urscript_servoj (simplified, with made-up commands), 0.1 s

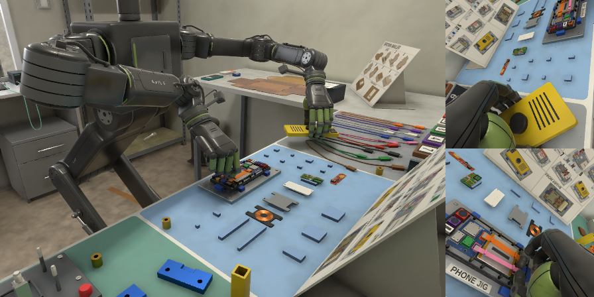R joints 94 43 -110 130 42 -85 107, 432 -147 26, 4 -1 -100, 98 -21 4, 0, tips 17 37 106, 19 55 108, 7 45 63, -10 42 56, -22 42 51. L joints 80 56 -83 90 103 -56 -30, 526 228 53, -2 -1 -100, -53 85 0, 68, tips 13 -8 124, 22 -90 126, 4 -91 125, -13 -91 121, -27 -85 109. Torso joints 329. Base. Camera 765 -709 388, -47 79 -40, 86 51 1
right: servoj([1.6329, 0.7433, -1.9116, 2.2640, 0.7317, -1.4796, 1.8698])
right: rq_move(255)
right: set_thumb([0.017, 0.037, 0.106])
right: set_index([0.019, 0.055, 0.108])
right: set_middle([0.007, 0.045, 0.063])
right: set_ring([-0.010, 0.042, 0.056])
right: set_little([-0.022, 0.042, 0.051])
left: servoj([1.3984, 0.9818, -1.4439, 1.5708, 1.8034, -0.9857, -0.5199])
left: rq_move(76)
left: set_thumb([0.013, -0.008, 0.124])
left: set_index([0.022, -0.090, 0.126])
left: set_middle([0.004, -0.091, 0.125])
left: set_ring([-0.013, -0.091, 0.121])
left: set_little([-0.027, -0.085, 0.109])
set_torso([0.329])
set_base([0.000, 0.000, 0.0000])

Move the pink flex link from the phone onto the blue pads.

right: servoj([1.6366, 0.7445, -1.9082, 2.2676, 0.7366, -1.4826, 1.8683])
right: set_thumb([0.019, 0.051, 0.098])
right: set_index([0.022, 0.041, 0.099])
right: set_middle([0.007, 0.044, 0.063])
right: set_ring([-0.011, 0.042, 0.056])
left: rq_move(116)
left: set_thumb([0.019, -0.068, 0.100])
left: set_index([0.021, -0.051, 0.119])
left: set_middle([0.005, -0.070, 0.121])
left: set_ring([-0.013, -0.082, 0.121])
